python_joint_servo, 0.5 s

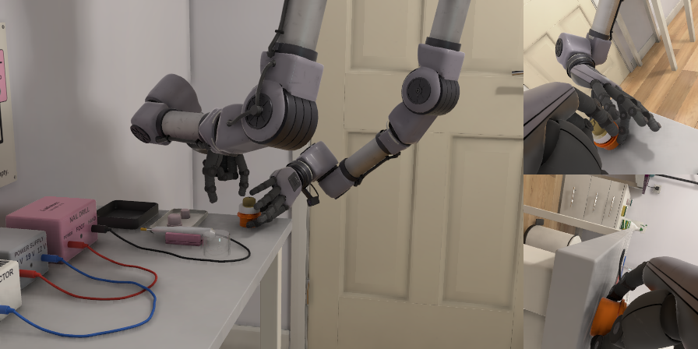R joints 2 -8 48 -111 75 -20, 353 72 18, 55 73 -42, -79 62 4, 69, tips 19 35 125, 24 86 126, 5 153 102, -20 145 97, -43 116 92. L joints -5 16 92 -127 92 94, 319 168 92, -10 0 -99, -2 100 0, 36, tips 15 -11 124, 24 -81 126, 5 -43 74, -11 -40 65, -27 -38 59. Torso joints 639. Base. Camera -679 1114 455, 67 -70 -23, -72 -69 0
right.servo_j([0.027, -0.135, 0.840, -1.941, 1.314, -0.353])
right.gripper.move(0.069)
right.move_thumb(0.019, 0.035, 0.125)
right.move_index(0.024, 0.086, 0.126)
right.move_middle(0.005, 0.153, 0.102)
right.move_ring(-0.020, 0.145, 0.097)
right.move_little(-0.043, 0.116, 0.092)
left.servo_j([-0.082, 0.280, 1.611, -2.216, 1.599, 1.635])
left.gripper.move(0.036)
left.move_thumb(0.015, -0.011, 0.124)
left.move_index(0.024, -0.081, 0.126)
left.move_middle(0.005, -0.043, 0.074)
left.move_ring(-0.011, -0.040, 0.065)
left.move_little(-0.027, -0.038, 0.059)
torso.move(0.639)
base.move(0.000, 0.000, 0.000)

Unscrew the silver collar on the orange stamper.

right.servo_j([0.027, -0.136, 0.836, -1.944, 1.309, -0.357])
right.gripper.move(0.054)
right.move_thumb(0.022, 0.055, 0.119)
right.move_index(0.022, 0.066, 0.124)
right.move_middle(0.005, 0.152, 0.102)
right.move_little(-0.043, 0.117, 0.091)
left.servo_j([0.061, 0.031, 1.432, -2.462, 1.663, 1.655])
left.move_thumb(0.015, -0.012, 0.124)
left.move_index(0.024, -0.082, 0.126)
left.move_ring(-0.012, -0.040, 0.065)
